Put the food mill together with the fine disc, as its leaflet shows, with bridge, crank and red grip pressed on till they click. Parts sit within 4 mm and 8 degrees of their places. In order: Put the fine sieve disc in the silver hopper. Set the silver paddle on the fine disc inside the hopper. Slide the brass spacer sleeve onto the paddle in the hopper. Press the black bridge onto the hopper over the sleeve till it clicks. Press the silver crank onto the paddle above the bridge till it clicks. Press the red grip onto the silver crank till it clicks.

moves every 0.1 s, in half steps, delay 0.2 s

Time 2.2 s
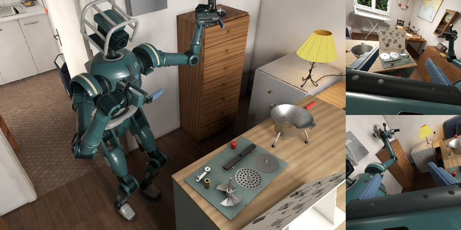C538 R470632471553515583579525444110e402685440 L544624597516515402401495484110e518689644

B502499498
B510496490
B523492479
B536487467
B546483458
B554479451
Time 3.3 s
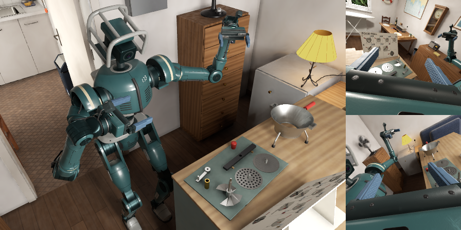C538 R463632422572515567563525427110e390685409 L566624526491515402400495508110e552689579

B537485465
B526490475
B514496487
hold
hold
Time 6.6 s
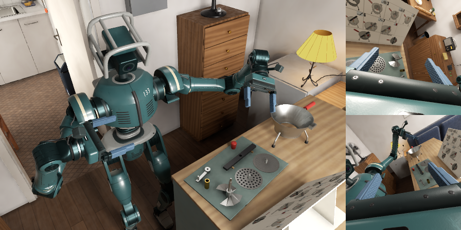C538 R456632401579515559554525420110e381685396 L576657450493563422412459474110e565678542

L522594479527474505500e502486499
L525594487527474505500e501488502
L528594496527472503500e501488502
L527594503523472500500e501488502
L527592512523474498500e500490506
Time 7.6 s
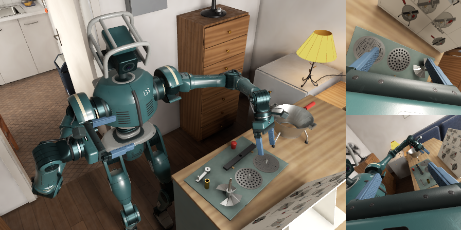C538 R456632401579515559554525420110e381685396 L589705449518590461440478423110e566671543

L525562536515482495500e499496504
L521556535513484495500e500496506
L518550534511486496500e501494502
L518542532511486496500e501494502
L515536531509488497500e501496502
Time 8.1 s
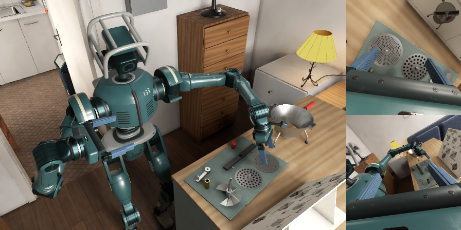C538 R456632401579515559554525420110e381685396 L595722458527594477454492412110e566669544

L511530526508492497500e499498504
L509522520506494498500e501498502
L507516514504494499500
L505510509
L501504504
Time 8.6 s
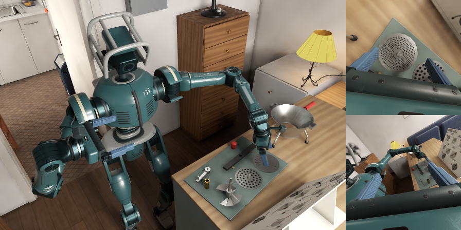C538 R456631401579515559554525420110e381685396 L599730465531594486461499408110e565668545

hold
hold
L501510502501500497460
L501520502501500497460
L501524502502500499460
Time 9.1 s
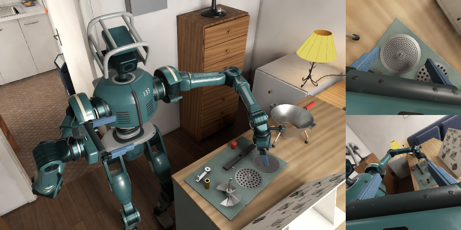C538 R456631401579515559554525420110e381685396 L599731465532594487463500407108e565669545

L501524502500500500460
L501524502500500500460
L501524502500500500460
L500524500500500500460
L500520500500500500464
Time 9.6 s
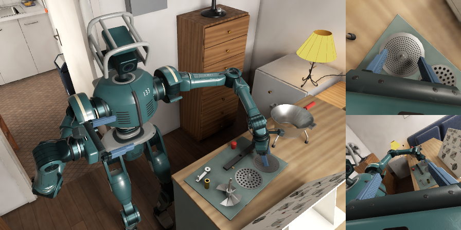C538 R456631401579515559554525420110e381685396 L600738466532594488462501407063e566670544

L500512500
hold
hold
L500500500500500500472
hold
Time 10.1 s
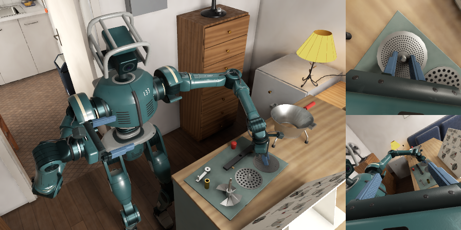C538 R456631401579515559554525420110e381685396 L600741466532594488463501407027e566671544

hold
hold
L500498500
L500484500
L500466500
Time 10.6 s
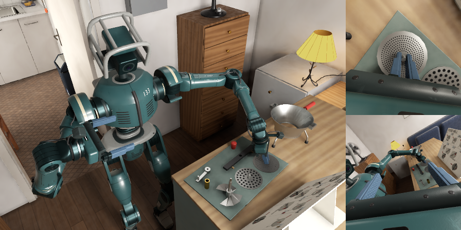C538 R456631401579515559554525420110e381685396 L600740466532594488463501407011e566671544

L500462500
L500468500
L500482500
hold
hold
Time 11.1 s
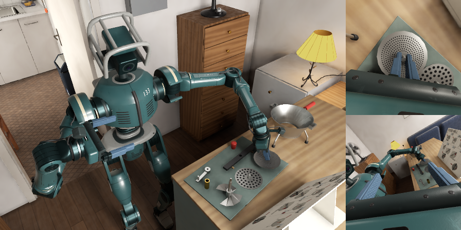C538 R456631401579515559554525420110e381685396 L600733466532594488463501407011e565669545

L500476500
L503452503
L508424510
L515412518
L525406527e493474522
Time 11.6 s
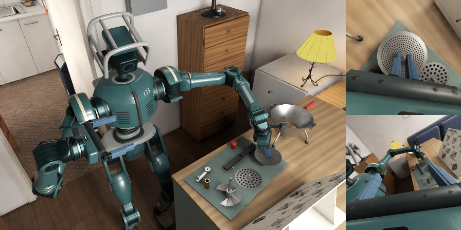C538 R456631401579515559554525420110e381685396 L601722467532594488462501407011e565668547

L533410539
L541418551
L549430561500500500500
L558442569
L562454574
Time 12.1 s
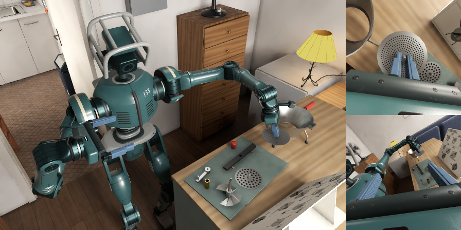C538 R456631401579515559554525420110e382685396 L610702478532594488462501407011e563663553

L565466577500502500500
L566476579
L567488580
L565500577
L558514569
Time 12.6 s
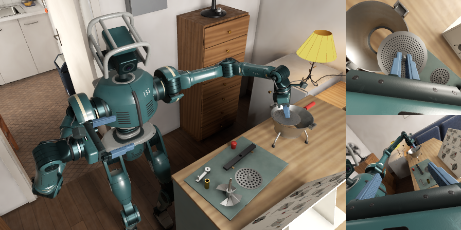C538 R456631401579515559554525420110e382685396 L627694498531594487461500408011e561663559

L547524555
L529528534
L514528516
L504518505
hold
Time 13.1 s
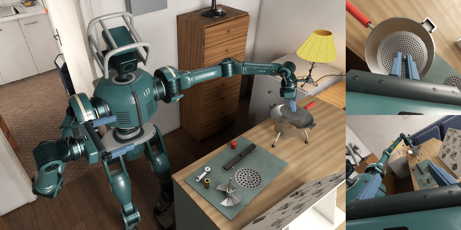C538 R456631401579515559554525420110e382685396 L637700511532594487461501408011e561665561

hold
hold
L499518498
L499540498
L499562498
L501572497
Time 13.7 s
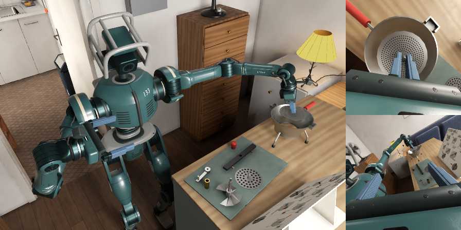C538 R456631401579515559554525420110e382685396 L637703510532594487462501408011e560666562

L500572500
L500566500
L500554500
L500542500
L500530500
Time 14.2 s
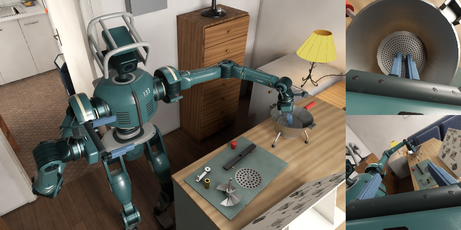C538 R456631401579515559554525420110e382685396 L637721510532594487462501408011e560668563

L498524501
hold
L500504500
hold
hold
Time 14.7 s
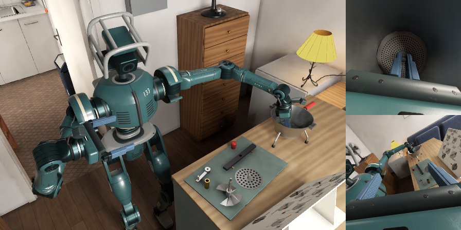C538 R456631401579515559554525420110e382685396 L637727510532594487462501408011e560668563

L500500500500500500515
hold
hold
hold
hold
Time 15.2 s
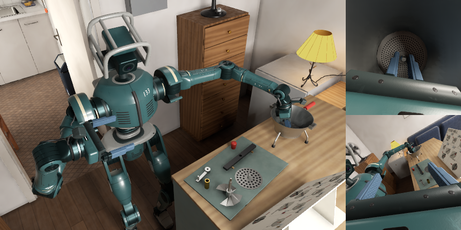C538 R456631401579515559554525420110e382685396 L637728510532594487462501408026e560668563

hold
L500476500500500500510
L497450499
L490422491
L481408481500502500500
L464410464500504500500
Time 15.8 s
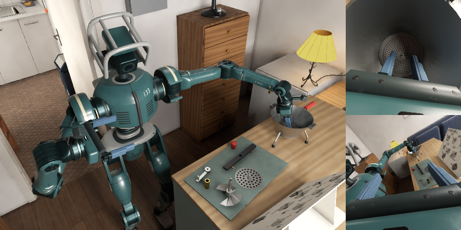C538 R456631401579515559554525420110e382685396 L637718510532594487462500408036e560667563

L450422448500506500500
L437438435500506500500
L430452429500506500500e504486486
L427466424500508500500e505486479
L423476421500508500500e508486476
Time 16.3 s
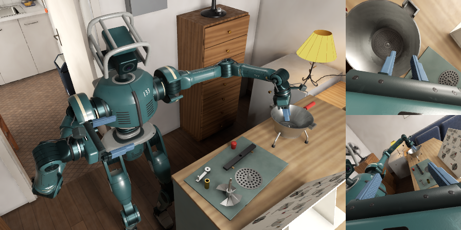C538 R456631401579515559554525420110e381685396 L621698494532594485457501410036e561665562

L423484421500506500500
L421488420501506502500
L423492419501508502500
L421496420500508500500
L421502420500506500500
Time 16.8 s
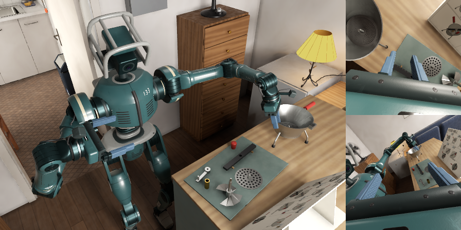C538 R456631401579515559554525420110e381685396 L603694475531594484452501413036e563662553

L421504420498506501500
L423506419498508501500e508484438
L423510419500508500500
L421512422501506502500
L421516422501506502500
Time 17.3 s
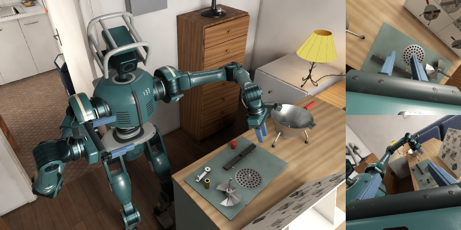C538 R456632401579515559554525420110e382685396 L582696454530594482446501416036e566659537

L423518421500506500500
L423520421498508501500
L423524421498508501500
L427528424500506500500e481496417
L433530430500504500500
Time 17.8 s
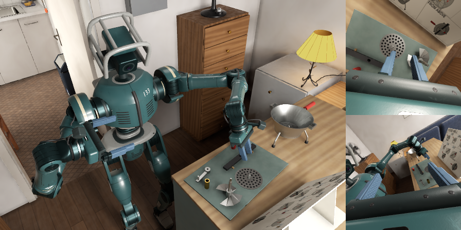C538 R456631401579516559554525420110e382685396 L559701431529594480441501419036e564658516

L444532443
L462532465
L480528479498502501500
L493518492
hold
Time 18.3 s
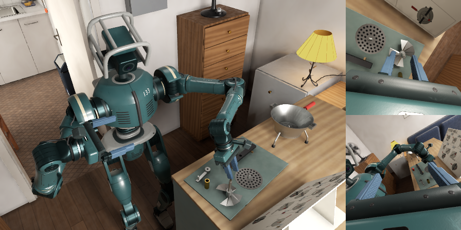C538 R456632401579515559554525420110e381685396 L549709420528594479440501420036e560660502

hold
hold
L500518500
L501536502503500501500
L501550502
L500550500
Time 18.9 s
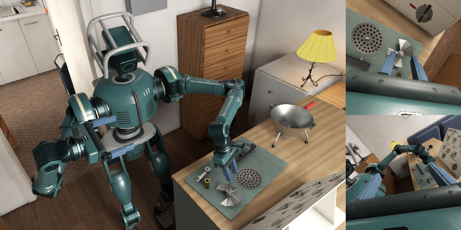C538 R456631401579515559554525420110e381685396 L548713420528594480439501421036e560662502

L500542500
L500532500
L500518500
hold
hold
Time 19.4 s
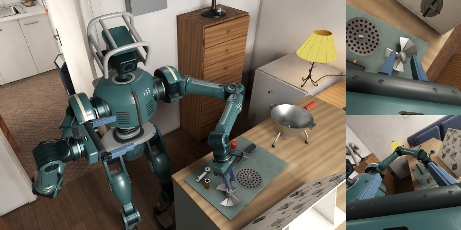C538 R456631401579515559554525420110e381685396 L548723420527594480439501421036e560666501

L500500500500500500464
hold
hold
hold
hold
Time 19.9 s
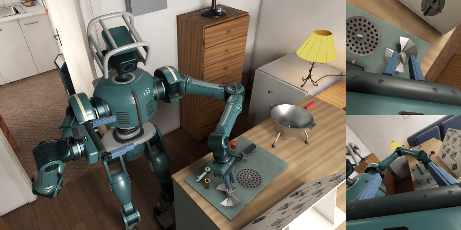C538 R456631401579515559554525420110e381685396 L548723420527594480439501421017e560666501

hold
L500496500
L500478500
L500460500
L500456500
L500464500
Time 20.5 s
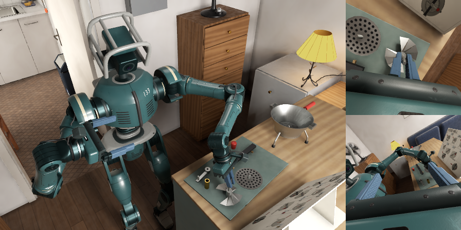C538 R456632401579515559554525420110e381685396 L549720420527594480439501421011e560665501

L500476500
hold
hold
hold
L512484511
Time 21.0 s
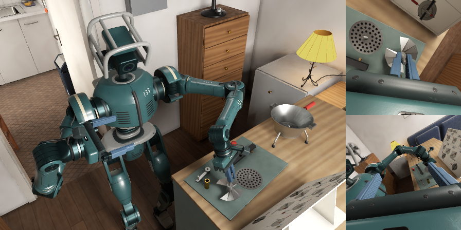C538 R456631401579515559554525420110e381685396 L548714420527594480439501421011e560663501

L525466523
L542450542e517474553
L556448557
L566450566500502500500
L569454569
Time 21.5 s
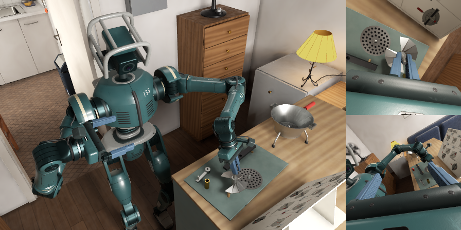C538 R456632401579515559554525420110e382685396 L557705428527594480439501421011e563659511

L572456572500502500500
L572456572
L573460574500502500500
L572462572
L573466574
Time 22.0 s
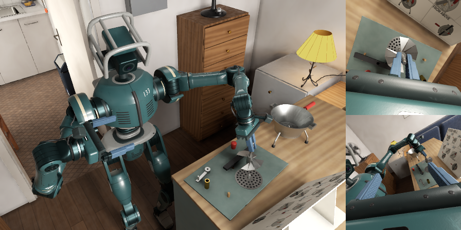C538 R456631401579515559554525420110e382685396 L576694447526594479438500422011e566658532

L575466573
L575468573500502500500
L573472576
L573476576499502498500e491498546
L575478575
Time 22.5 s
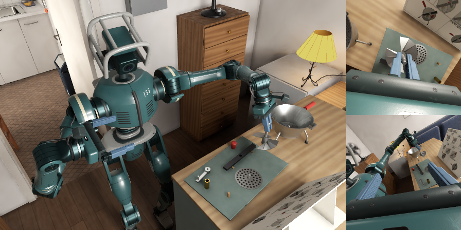C538 R456631401579515559554525420110e382685396 L597685469526594479436500423011e565660547

L575480575500502500500
L576484577
L576490577502502499500
L576496577
L575504575499502498500
